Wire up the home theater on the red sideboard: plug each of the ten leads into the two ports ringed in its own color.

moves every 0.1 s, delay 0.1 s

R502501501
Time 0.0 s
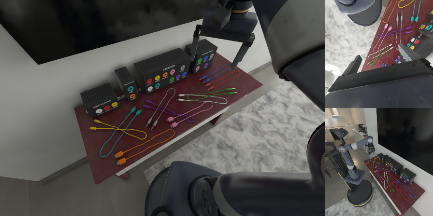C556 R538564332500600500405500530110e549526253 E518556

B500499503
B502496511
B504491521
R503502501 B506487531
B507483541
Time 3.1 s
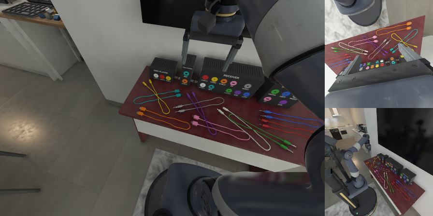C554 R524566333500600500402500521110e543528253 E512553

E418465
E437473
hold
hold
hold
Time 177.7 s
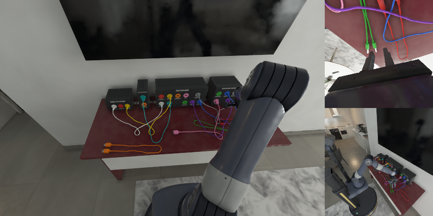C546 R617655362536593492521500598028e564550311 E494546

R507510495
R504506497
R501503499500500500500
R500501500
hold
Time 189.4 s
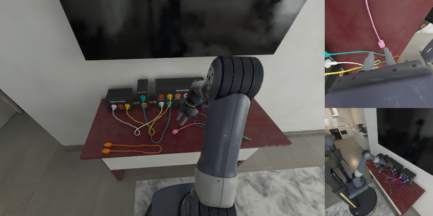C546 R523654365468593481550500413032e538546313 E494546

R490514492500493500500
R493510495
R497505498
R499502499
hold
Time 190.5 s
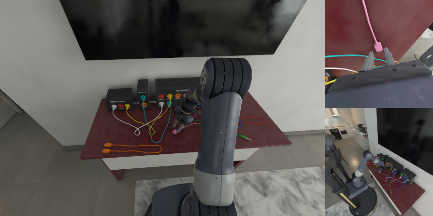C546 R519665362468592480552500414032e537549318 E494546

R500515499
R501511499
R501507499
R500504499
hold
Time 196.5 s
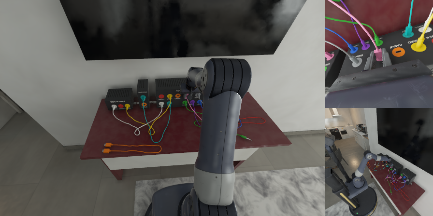C546 R539644412498593537400500493020e538549317 E494546

hold
R500501498500500500510
R500500498500500500508
hold
hold
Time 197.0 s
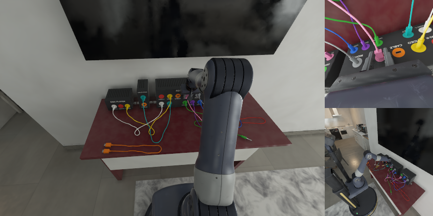C546 R539644411498593537400500493028e538548317 E494546

R501500498
R501492493
R502483487500502501500
R508478479500507501500
R516478473500513500500
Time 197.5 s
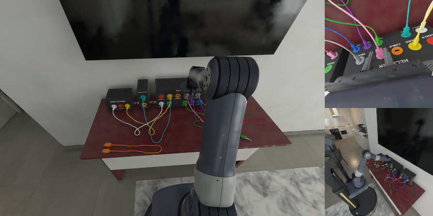C546 R540637406498593537400500497028e538544310 E494546

R527490471500520500500
R537504474500526500500
R540511477500528500500
R538511478500529500500
R536510478499529500500
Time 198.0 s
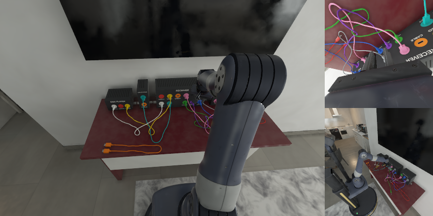C546 R559638393515593534410499543028e541540302 E494546

R534510479499529500500
R533510479500530499500
R533510479500530499500
R532510479500529500500
R531510480500529500500
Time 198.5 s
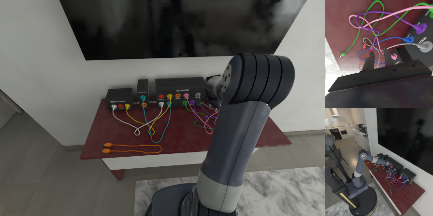C546 R577643381531593520446500584028e544540303 E494546

R531509479500530500500
R531509479500530500500
R532510478500529500500
R532510478500529499500
R533510477500529499500
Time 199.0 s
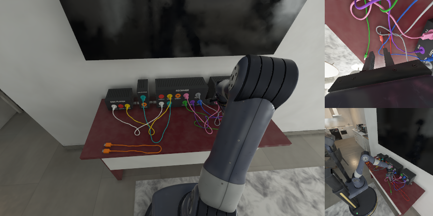C546 R594647370537593501499500600028e551543307 E494546

R534511476500529500500
R536512475500529500500
R536513475500526500500
R532516477500521500500
R524518481500514500500
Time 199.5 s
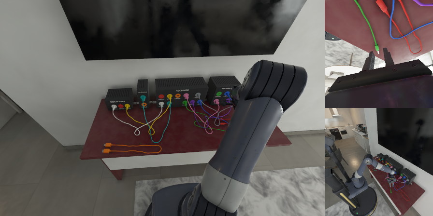C546 R613654357532593483547500588028e562549310 E494546

R515515487500507499500
R508510492
R503505496500500500500
R501503498
hold
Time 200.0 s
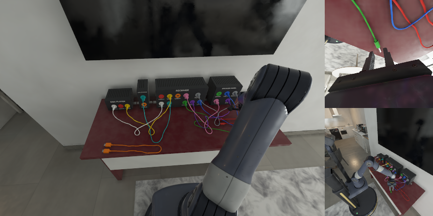C546 R618659353531593481553500585028e566551311 E494546

hold
hold
R500506499500499500496
R499512498
R499516498499499500500
R499518499
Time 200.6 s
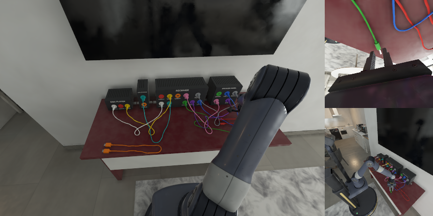C546 R618663353532593480552500585024e567552312 E494546

R500517500
R500515499
R500510499
R500507499
hold
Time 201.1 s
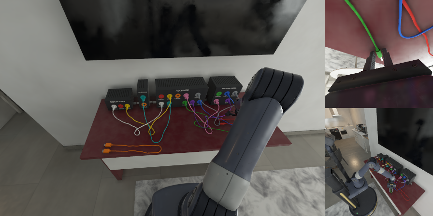C546 R618670353532593480552501586024e569556315 E494546

hold
R500502500500500500476
hold
hold
R498502498500500500500
hold
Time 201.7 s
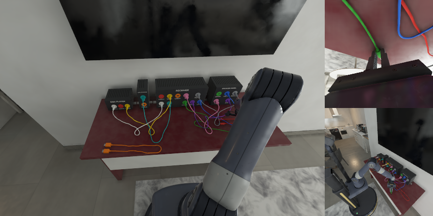C546 R618670353532593481552500586013e569556315 E494546

hold
hold
R499493499
R499483501500497500500
R498477506500489500500
R496477510500482500500
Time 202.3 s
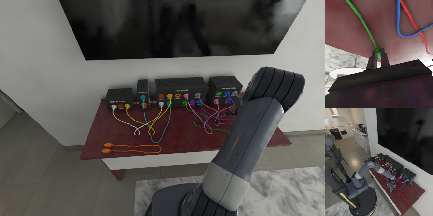C546 R618665353533593482548500588013e566552312 E494546

R494480516500477500500
R492484520500473500500
R491488522500471500500
R491490522500471500500
R491492521501472500500
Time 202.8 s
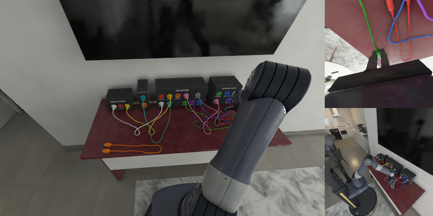C546 R614655364538593499502501600013e561547308 E494546

R491493520501472500500
R491493520500472500500
R491493520500472500500
R490493521500471500500
R490494520500471500500
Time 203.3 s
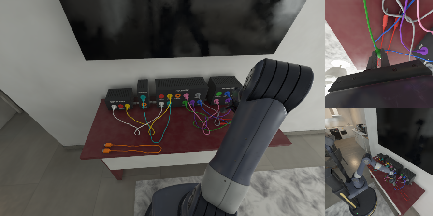C546 R609651375533593518451500587013e559545306 E494546

R490494520500471500500
R490494519500472500500
R489494519501472500500
R489493520501471500500
R488492521500471500500
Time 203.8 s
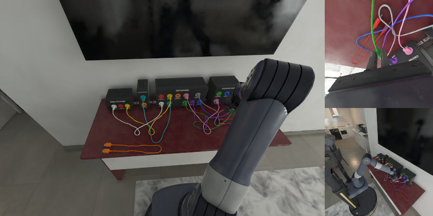C546 R603647386519593533413500550013e559546307 E494546

R488492522500471500500
R488493523500472500500
R488494525500473500500
R491499527500480500500
R495503527501488500500
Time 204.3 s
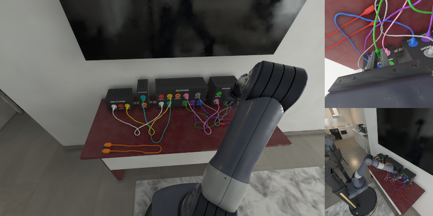C546 R596643399500593538400500500013e562551313 E494546

R498504519501494500500
R500501511
R500500505
R500500502
R500501501
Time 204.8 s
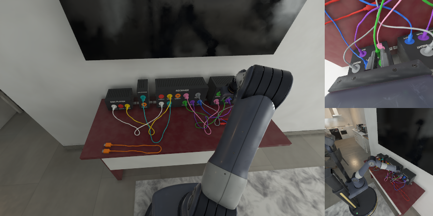C546 R596644407497592538400500492013e563555317 E494546

hold
hold
hold
R499500500
R499500502
R499500504499500500500
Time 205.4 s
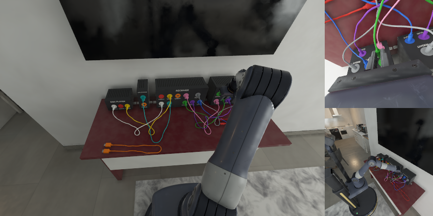C546 R595644408497592538400500493013e563555318 E494546

R499500504
R499500505
R499500505
R499500505
R500500505
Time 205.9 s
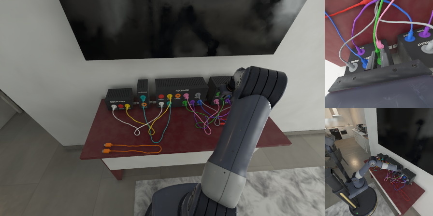C546 R595644411497593537400500493013e563557320 E494546

R500500505
R500500505
R500500506
R499501507
R499501507
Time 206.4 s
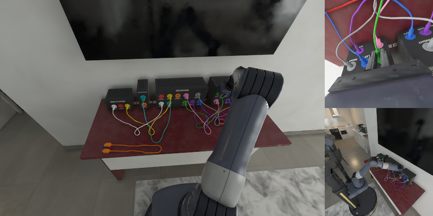C546 R595644414497593537400500493013e564559322 E494546

R500500507
R500501509
R499501510
R499501512
R499501512
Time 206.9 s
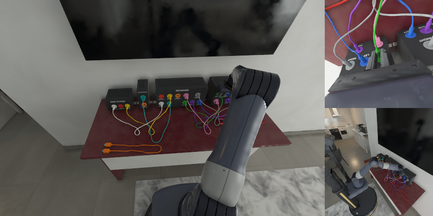C546 R595644416497593536400500492013e564560324 E494546

R499501512
R499501512
R499501512
R499501512
hold
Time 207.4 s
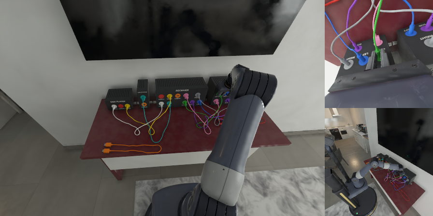C546 R595644418497594535400499493013e564562326 E494546

hold
R500501504
R500501498
R500501496
hold
hold
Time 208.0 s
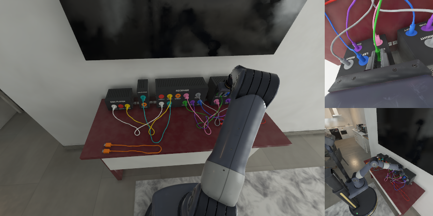C546 R595644416497593537400500493013e564560323 E494546

R500500499 B500500500
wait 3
R500500499500500500510
R500500499500500500509
hold
hold
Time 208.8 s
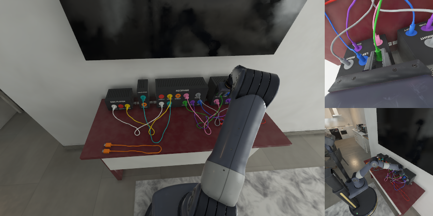C546 R595644416497593537400500493022e564560323 E494546

R499500498
R500494493
R501485487501501500500
R506478480500505500500
R512476475498509500500
